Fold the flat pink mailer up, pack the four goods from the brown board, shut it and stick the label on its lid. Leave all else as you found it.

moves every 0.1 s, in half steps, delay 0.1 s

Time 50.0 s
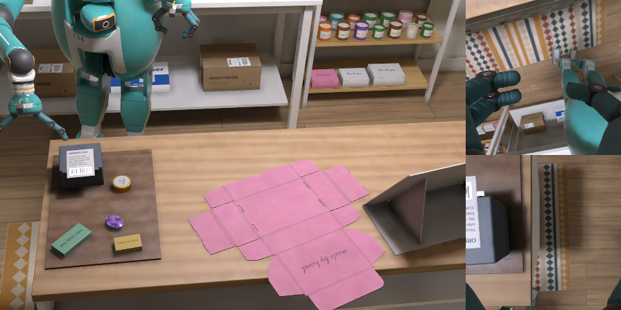C542 R369811594506589455402498481126t500399626i512602629m488602629e330767686 L464770682491600501401491512047t500533629i512468630m488468630e524730729

L471504494506486531500
L464502490506484537500
L458496487507480543500
L454490482510476548500
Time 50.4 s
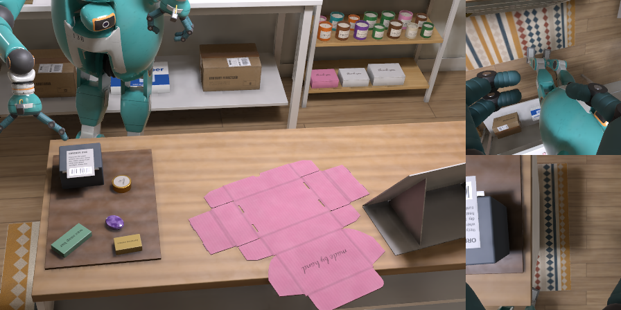C542 R369811594506589455402498481126t500399626i512602629m488602629e330767686 L456770680465594503406465499047t500533629i512468630m488468630e526735730

L451484477513472556500e521544501
L450476470516470561500e520554499
L450464460518466567500e518558496
L456456450524462568500e514558493
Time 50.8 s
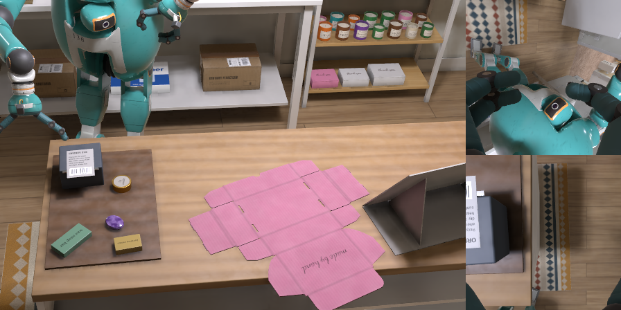C542 R369811594506589456402498481126t500399626i512602629m488602629e330767686 L444765673428570501433431474047t500533629i512468630m488468630e530745730

L463446440528462573500e513562490
L472446427533460575500e510568484
L484446415541458578500
L495454401549458579500
